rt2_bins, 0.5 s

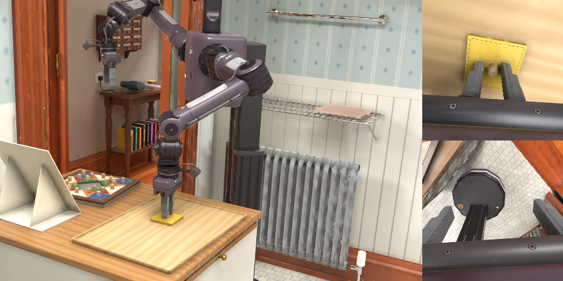R 423 -160 338, -4 3 -100, 10 -99 -4, 110. L 305 491 30, 0 0 -100, 57 82 0, 24. Base. Camera 631 2052 682, -27 -93 -25, -96 27 5

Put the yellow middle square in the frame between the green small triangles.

0 128 128 128 128 128 128 0 128 128 128 128 128 127 254 128 128 128
